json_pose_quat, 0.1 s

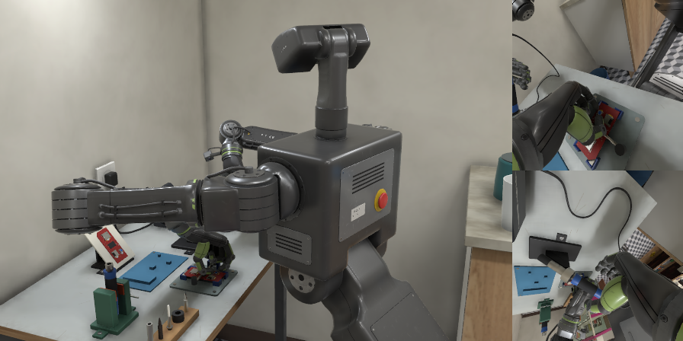R 432 -92 129, -30 90 -31, -42 -42 -80, 65, tips 15 7 124, 21 87 126, 4 87 125, -12 87 122, -28 90 109. L 309 57 13, -15 5 -99, 26 97 1, 5, tips 17 -31 106, 19 -59 108, 7 -44 68, -10 -41 60, -21 -41 54. Base. Camera -571 893 657, 63 -71 -30, -75 -66 -1
{"right": {"position": [0.432, -0.092, 0.129], "rotation": [0.529, -0.805, 0.097, 0.251], "gripper": 0.065, "thumb": [0.015, 0.007, 0.124], "index": [0.021, 0.087, 0.126], "middle": [0.004, 0.087, 0.125], "ring": [-0.012, 0.087, 0.122], "little": [-0.028, 0.090, 0.109]}, "left": {"position": [0.309, 0.057, 0.013], "rotation": [0.077, -0.128, -0.989, -0.014], "gripper": 0.005, "thumb": [0.017, -0.031, 0.106], "index": [0.019, -0.059, 0.108], "middle": [0.007, -0.044, 0.068], "ring": [-0.010, -0.041, 0.060], "little": [-0.021, -0.041, 0.054]}, "base": [0.000, 0.000, 0.000]}

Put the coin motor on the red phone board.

{"right": {"position": [0.427, -0.071, 0.124], "rotation": [0.528, -0.804, 0.100, 0.255], "index": [0.021, 0.086, 0.126]}, "left": {"position": [0.310, 0.058, 0.030], "rotation": [0.073, -0.124, -0.989, -0.016], "gripper": 0.009, "thumb": [0.017, -0.029, 0.106], "index": [0.018, -0.065, 0.108], "middle": [0.007, -0.044, 0.070], "ring": [-0.010, -0.041, 0.062], "little": [-0.021, -0.040, 0.055]}}
